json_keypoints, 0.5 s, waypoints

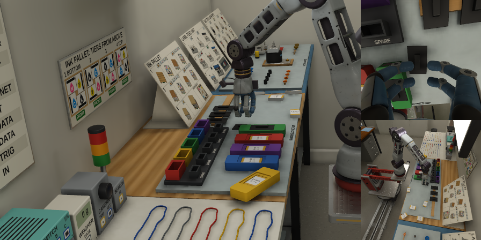R 713 -224 857, 0 1 -100, -10 -100 -1, 24, tips 18 -20 131, 18 20 130, -18 20 130, -18 -20 130. Base. Camera 406 1586 1506, 28 -90 -33, -96 -26 -11
{"arm": {"points": [713.3, -225.5, 977.2, 714.9, -202.3, 857.4, 710.7, -246.1, 856.9], "thumb": [18.4, -20.1, 130.6], "index": [18.4, 19.8, 130.4], "middle": [-18.4, 20.0, 130.4], "ring": [-18.4, -20.0, 130.5]}, "base": [0.0, 0.0, 0.000]}

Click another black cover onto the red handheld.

{"arm": {"points": [716.5, -234.3, 959.1, 718.6, -212.4, 839.2, 714.2, -256.0, 839.1], "thumb": [18.4, -20.0, 130.6], "index": [18.4, 19.9, 130.4], "middle": [-18.4, 19.5, 130.3], "ring": [-18.4, -19.7, 130.4]}}
